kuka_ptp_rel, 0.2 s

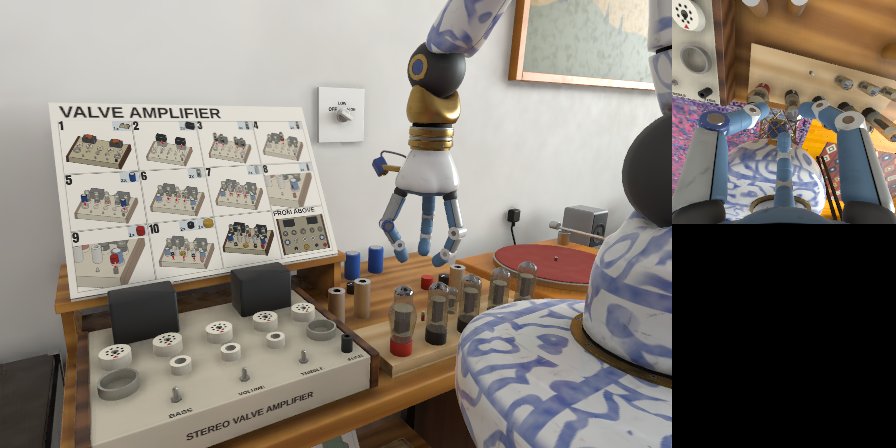R joints -43 3 -33 138 3 38 115, 366 55 959, 1 1 -100, -30 -95 -1, 40, tips 0 -28 147, 24 14 147, -24 14 146. Torso joints 547. Base. Camera -84 456 1151, 84 -48 -25, -49 -87 1

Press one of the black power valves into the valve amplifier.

PTP_REL {A1 0.56, A2 -0.94, A3 -1.80, A4 2.78, A5 -0.54, A6 -1.73, A7 7.62}
GRIP(40.0)
